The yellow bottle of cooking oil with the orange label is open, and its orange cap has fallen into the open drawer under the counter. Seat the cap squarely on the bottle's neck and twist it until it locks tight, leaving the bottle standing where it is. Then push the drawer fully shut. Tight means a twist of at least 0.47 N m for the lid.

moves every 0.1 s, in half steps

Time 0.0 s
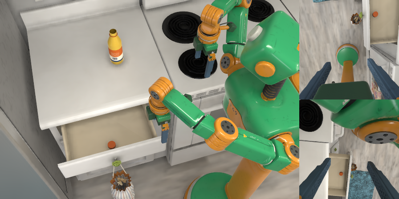C557 R540727432501600499528499404080e569683470 L502743377500600499471501596080e543698351

R503500497 L504500499
R503504497 L504504499
R504512499e499514501 L504512499e500514500
R504524499e500528500 L504524496e500526500
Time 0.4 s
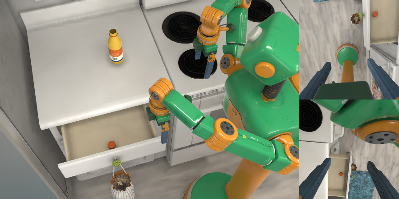C557 R540729432501600499528499404080e569684470 L503745377501600499471501596080e543699351

R504536499e500538500 L504536496e501538501
R501546499e499544501 L503546497e499544499
R501552499e496546504 L504554499e497546494
R503546497e497544503 L504548499e499544496
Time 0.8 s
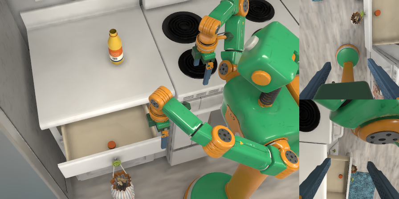C557 R540739432501600499528499404080e569693471 L502755377501600499470501596080e543708350

R504542499e499542501 L504542499e500542500
R504536499e500540500 L504536499e500540503
R504538499e499540501 L504538499e501540501
R504538499e499540499 L504538499e501540501
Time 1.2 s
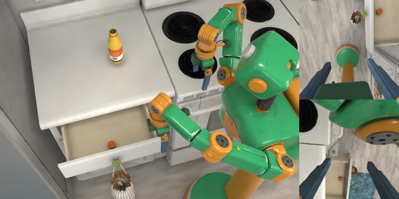C557 R540746432501600499528499404080e569701471 L503762377501600499471501596080e543716350

R501540499e500542500 L503540497e501540501
R501542499e499542501 L503542497e500542500
R503538497e499540501 L504538499e500540503
R504538499e500540500 L504538499e500540503
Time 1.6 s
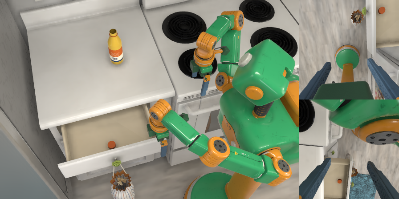C557 R540756431501600499528499404080e569710471 L502772377501600499471501596080e543725349

R503536500e500540500 L504538499e500540503
R503538500e500540500 L504540499e501540501
R503540497e497540500 L504540499e501540501
R503540497e497542500 L503540497e500542500
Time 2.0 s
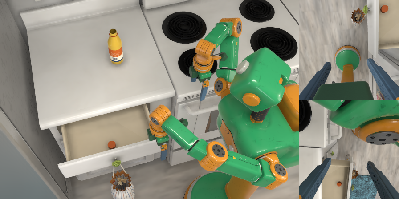C557 R540763432501600499528499404080e569718471 L503779377501600499471501596080e543733350

R503534497e499540499 L503534497e501540504
R503526500e501536496 L503526497e504536513
R503514500 L504514499e503522511
hold
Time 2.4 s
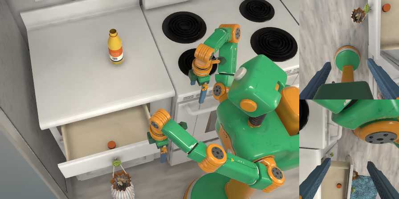C557 R540769432501600499528499404080e569725470 L503785377501600499471501596080e543740351

hold
R503500497
hold
hold
R501500499499502501500
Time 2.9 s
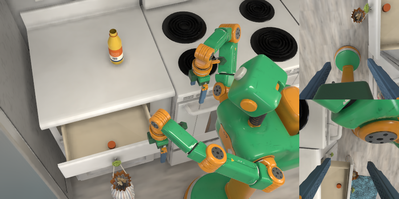C557 R540769432501600499528499404080e569725470 L503785377501600499471501596080e543740351

R494500497494510503500
R479498496486524506500
R462496496476542507500
R448496499467556507500e489538528
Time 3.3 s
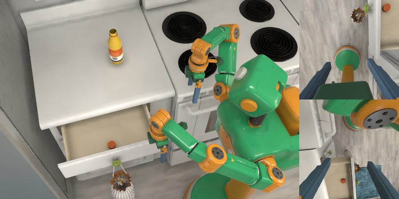C557 R533768431496599486506487401080e569728472 L503785377501600499471501596080e543740351

R432498500460570503500e482548533
R419502504453582499500e477556534
R407508509448594490500e473564533
R395518512446600480500e466570528
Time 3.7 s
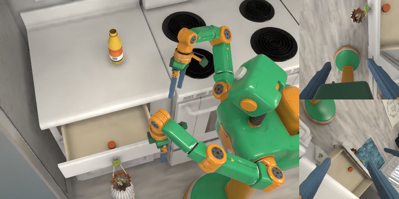C557 R518769432486591462457460419080e564739479 L502785377500600499471501596080e543740351

R387534512448602470500e455572520
R384552506449602461500e446572511
R383568496453600453500e436570502
R387582483463596449500e432564489
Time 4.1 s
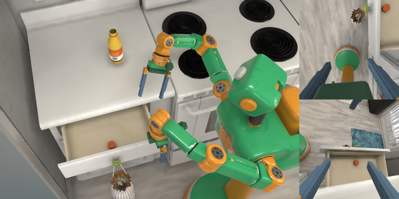C557 R491782433476578443405468497080e552755482 L502785377500600499471501596080e543740351

R395592472472592446500e429554478
R405598462480586449500e431540468 Le500498503
R414596456490578456500e431526462
R422586456501570465500e435516455
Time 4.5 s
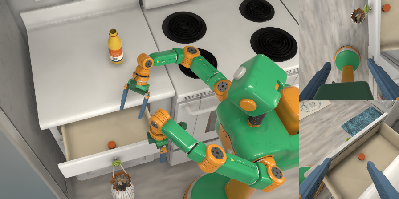C557 R473800426474581447412503548080e536764475 L502785377500600499471501596080e543739350

R431576462508566475500e439506451
R438560469511560486500e445496451
R443546475513552493500e453490451
R449530483513544501500e462486456
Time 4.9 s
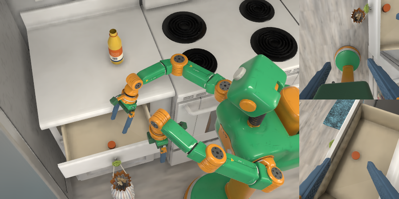C557 R458815418467589468443509582080e524764464 L502785377501600499471501596080e543740351

R455516489513536507500e473488462
R465506493510526510500e479492470
R476502496507518507500e484494479
R487500499504512507500e491496486
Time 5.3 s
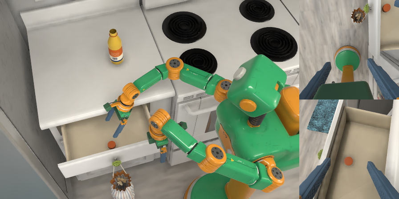C557 R451817417459589480458501591080e519762457 L502785377501600499471501596080e543739351

R496498499501506504500
hold
R503498500
hold
R501502499501500501476
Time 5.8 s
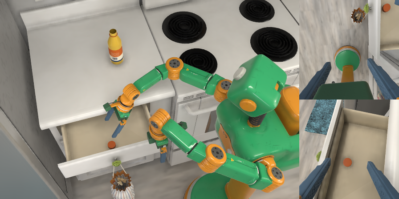C557 R450817417457588481459500591080e519761457 L502785377501600499471501596080e543739351

R501520499499500507500
R500544497496500513500
R496572499492502520500
R493592499489502525500
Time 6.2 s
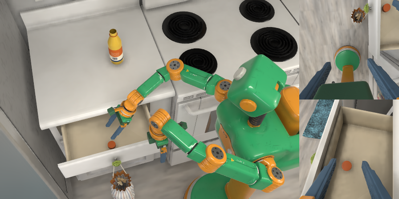C557 R449829417448582477460500592056e521766459 L502785377501600499471501596080e543739351

R492598497489500528500
R492596494490500527500
R493590493492500523500
R494580494493498516500
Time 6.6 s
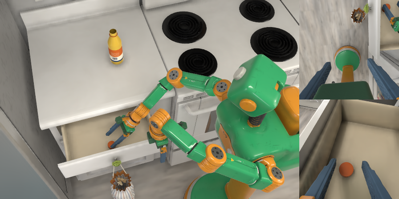C557 R447849416435570471460500591056e523779458 L502785377501600499471501596080e543739351

R499560496496500510500
R501538499
R501518499
hold
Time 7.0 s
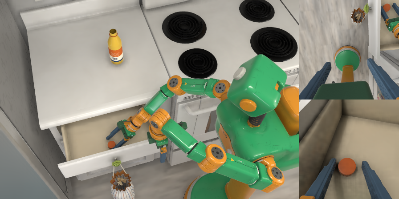C557 R447856415433568470459500591056e524786454 L502785377501600499471501596080e543739351

hold
R503498500500500500460
R503498500500500500460
R504500499500500500460
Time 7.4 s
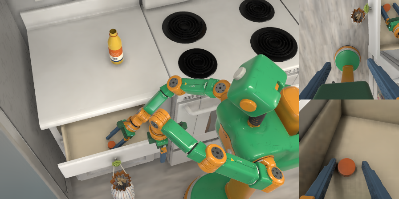C557 R446856415433568470460500591056e524786453 L502785377501600499471501596080e543739351

R504500499
hold
R504498499501500501463
hold
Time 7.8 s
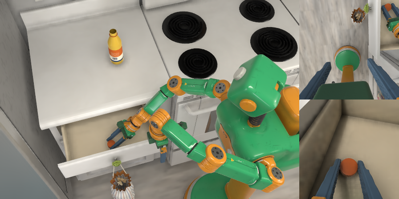C557 R446856415433568470459500591036e524786453 L502785377501600499471501596080e543740351

R504498499500500500500
hold
hold
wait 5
R507498499
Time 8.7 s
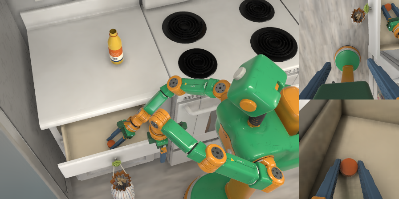C557 R446856415433568470459500591036e524786453 L502785377501600499471501596080e543740351

R508498497
hold
hold
hold
R504492499 L506494497
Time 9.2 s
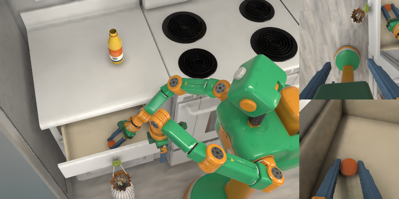C557 R447856415433568470459500591036e524786454 L502785377501600499471501596080e543740351

R504478499e496476499 L506480497e500486503
R504462499e496460496 L504466499e499468501
R504450499e497452497 L504454499e500456506
R504444499e499450501 L506444497e503454514
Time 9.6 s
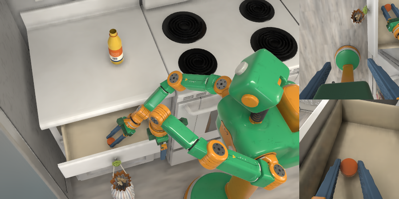C557 R447849415433568470459500591036e524779454 L502778377501600499471501596080e543733351

R504448499e497452500 L506448497e501458510
R504454499e497456497 L504456499e500460506
R504456499e499458496 L504460499e500458503
R504456499e497456497 L504458499e500456503
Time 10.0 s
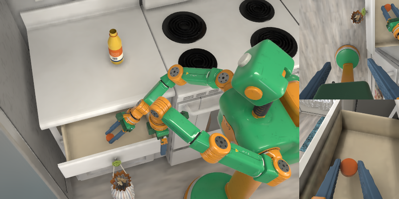C557 R447838415433568470459500591036e524769455 L502766377501600499471501596080e544724352

R504454499e497456497 L506456497e499458501
R504458499e497458494 L506460497e499460499
R504468499e499464490 L506470497e497464492
R504484499 L506484497e497480494
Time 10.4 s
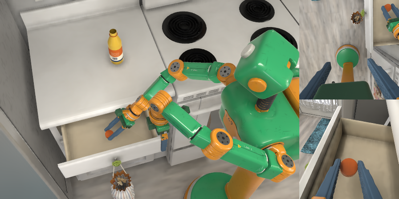C557 R447830415433568470459500591036e524760454 L502759377501600499471501596080e543714351

hold
hold
hold
R504496499
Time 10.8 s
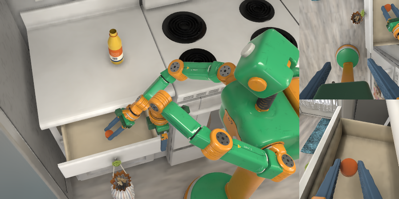C557 R447830415433568470459500591036e524760454 L502759377501600499471501596080e543714351

hold
R507480499
R511458500
R514426503
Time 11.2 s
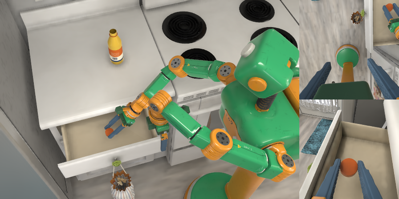C557 R448824416433568471460500592036e525758457 L502759377501600499471501596080e543714351

R516398501
R518382501
R518378501
R517384508499500499500e514442531
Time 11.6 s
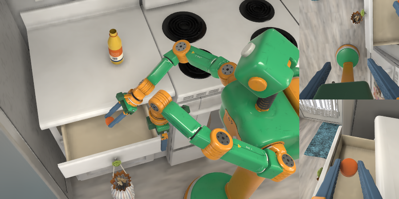C557 R450800417433568471460500592036e528746466 L502759377501600499471501596080e543714351

R517392520499502499500
R517406537499508499500
R516418555500512497500
R516428566500514497500
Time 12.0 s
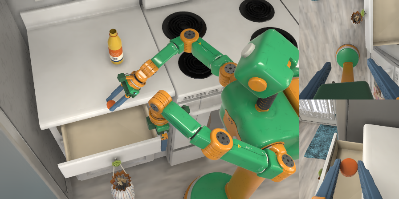C557 R453780427432569475466501594036e533737473 L502759377501600499471501596080e543714351

R516434572500516497500
R516446586501520496500
R517460605501524493500
R516468617500526494500
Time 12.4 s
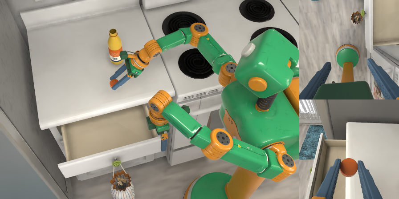C557 R456770446432571485480502598036e541735478 L502759377501600499471501596080e543714351

R516472623500528494500
R519474626501530493500
R519476626503530494500
R519476626501530496500
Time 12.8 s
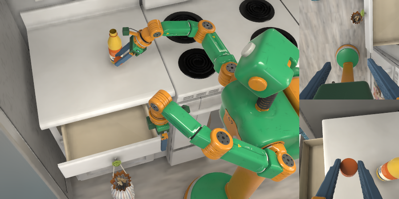C557 R459765473433574499500502600036e548734481 L502759377501600499471501596080e543714351

R519474626501530496500
R520474627503530494500
R519476626503530494500
R517480607501526496500
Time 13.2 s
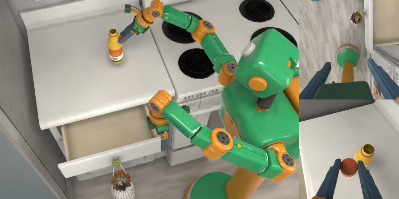C557 R462760499437577511520502598036e547733480 L502759377501600499471501596080e543714351

R514484582503522497500
R509488548504514499500
hold
hold
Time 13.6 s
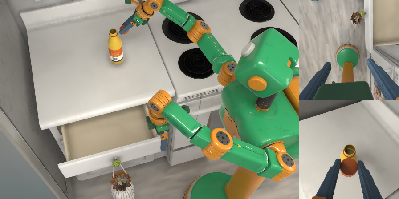C557 R463758508439578517527500596036e543732479 L502759377501600499471501596080e543714350

R504500499
hold
R499502499500500503500
R490504501501500507500
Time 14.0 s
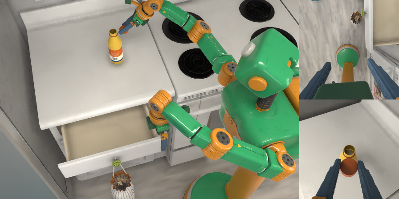C557 R462758508439577517527500596036e543732479 L502759377501600499471501596080e543714351

R483506503503500511500
R477508506504500516500 L506502497
R477508506504500516500
R484506504504500513500
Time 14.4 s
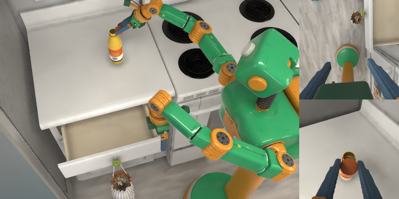C557 R457761510431570519527500596036e544733479 L502759377501600499471501596080e543714350

R494502503
hold
R503498497
hold
hold
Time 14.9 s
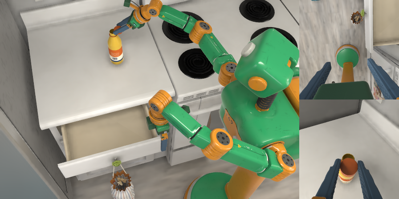C557 R456761510430569520527500596036e544733479 L502759377501600499471501596080e543714350

hold
R489498500
R475498503
R475498503
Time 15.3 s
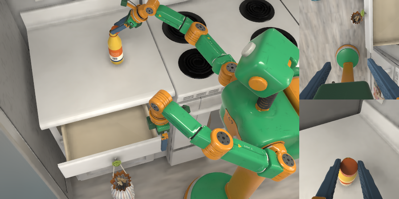C557 R452761511430569519527500596036e540733477 L502759377500600499471501596080e543714350

R482498501
R492502500
R499504499
R503506497500500503500
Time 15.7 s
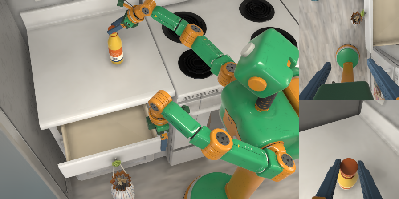C557 R449762512430569520527500596036e535732474 L502759377501600499471501596080e543714350

R503508497
R504512496
R504516496
R503522500
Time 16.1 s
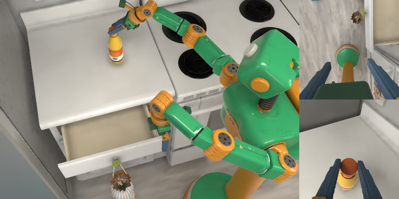C557 R450762511429567520527500596036e536733475 L504759377500600499471501596080e543714351

R496528504
hold
hold
R501510501
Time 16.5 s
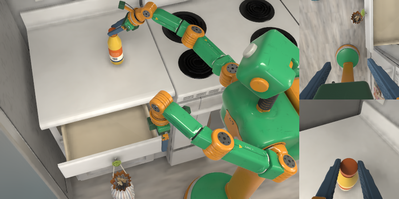C557 R450764511429567520527500596036e535734474 L503759377501600499471501596080e543714351

hold
hold
R500510503499516496500
R501512504499532496500
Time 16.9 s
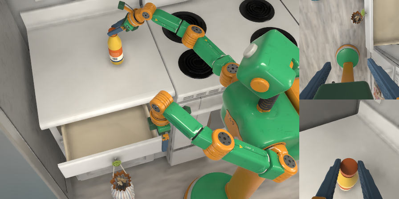C557 R449764512431568525534500594036e535734474 L503759377500600499471501596080e543714351

R504512504499546496500
R506512506497556497500
R504512507497560497500
R503512506497560497500
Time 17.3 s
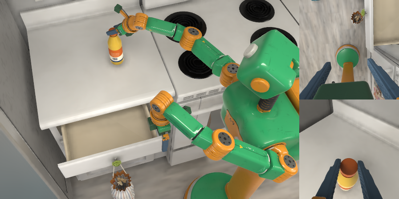C557 R450764512445567550567500574036e533734472 L503759377500600499471501596080e543714351

R504514504497552497500
R504512504497540497500
R506508503496524499500
R504502501
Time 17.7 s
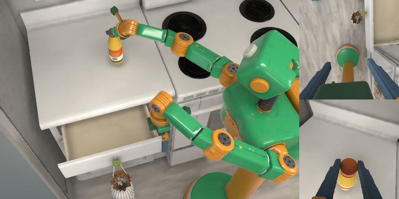C557 R450764512459567562583500556036e524733464 L503759377500600499471501596080e543714351

hold
hold
R507502499
hold
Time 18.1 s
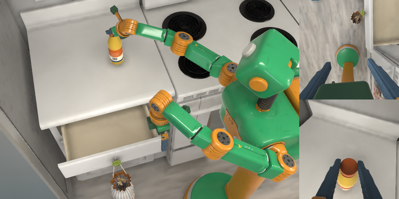C557 R450764513459568561583500556036e524732464 L503759377501600499471501596080e543714351

hold
R504502499499502499540
R504502499499502499540
R506500497497500500540
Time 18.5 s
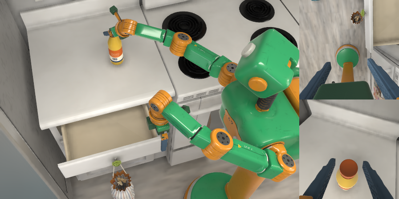C557 R450765513460568561583499555071e524732463 L502759377501600499471501596080e543714351

R506496497499500501520
R508496497
hold
hold
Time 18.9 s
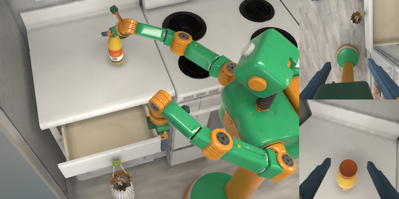C557 R450764513460568561583500555080e524732464 L502759377501600499471501596080e543714350

hold
R504500496e494508494
Re493514493
hold
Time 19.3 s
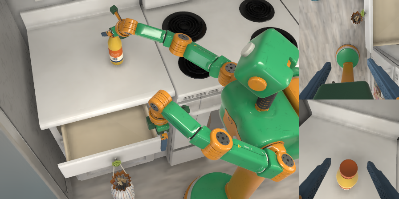C557 R450764513459568561583500555080e524734464 L502759377501600499471501596080e543714350

Re491512489 Le501502504
R506498497
Re490514487 Le500504506
R504500499501496501500
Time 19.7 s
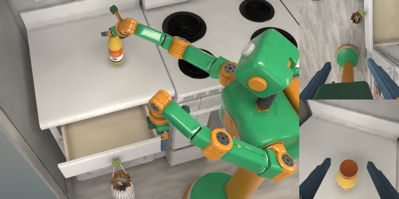C557 R450764513459568561583500555080e523736462 L502759377501600499471501596080e543714350

R504514499501484501500
R501522499503470503500
R501532499506456506500
R500540497510446510500
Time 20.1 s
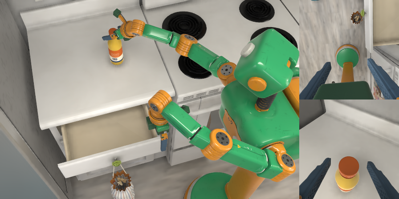C557 R449771513444565551567500574080e531742470 L502759377501600499471501596080e543714350

R499542496511444514500
R496542493510450516500
R496542490510456518500
R496540490509462520500
